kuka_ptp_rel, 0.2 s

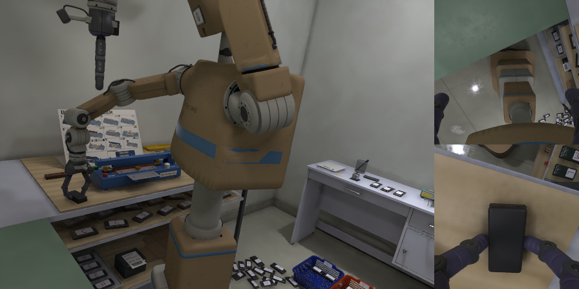R joints 69 42 -102 70 -60 -6 83, 396 -383 30, 0 0 -100, 81 59 0, 36, tips 0 -27 146, 0 26 147. L joints 162 -8 -137 84 -27 76 -73, 340 59 527, 0 0 -100, 0 -100 0, 126, tips 0 75 146, 0 -74 147. Torso joints 655. Base. Camera 352 809 600, -39 -89 -25, -92 36 15

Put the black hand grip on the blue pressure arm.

R: PTP_REL {A1 0.29, A2 0.24, A3 0.14, A4 0.56, A5 -0.40, A6 -0.11, A7 0.27}
R: GRIP(18.6)
R: SET_thumb({thumb_x 0.0, thumb_y 16.1, thumb_z -7.6})
R: SET_index({index_x 0.0, index_y -21.4, index_z -12.6})
